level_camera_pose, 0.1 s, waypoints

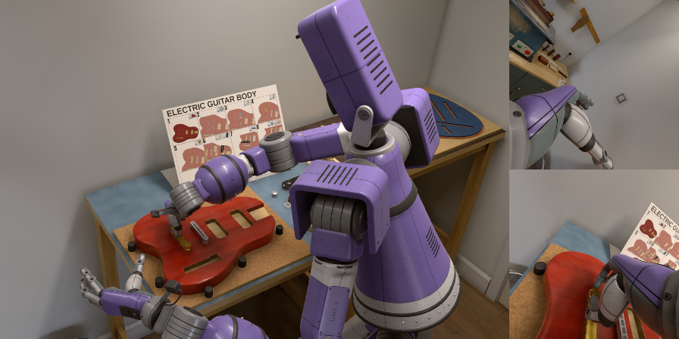R -176 1115 1249, -1 100 0, -31 -1 95, 8, tips 17 30 107, 18 62 108, 7 45 63, -10 43 56. L -248 872 859, -32 -1 95, 94 -12 31, 96, tips 15 12 123, 21 -106 124, 4 -106 125, -13 -107 122. Base. Camera 1181, 3 58 81, 100 -5 0
R456779562499600500469499595008t500500500i500500500m500500500r500500500 L438718465468499595594488531096t500500500i500500500m500500500r500500500 B500500500

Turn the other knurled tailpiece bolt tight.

R456779563500600500418500558013t500497500i500502500 L438718465470500595595488530096
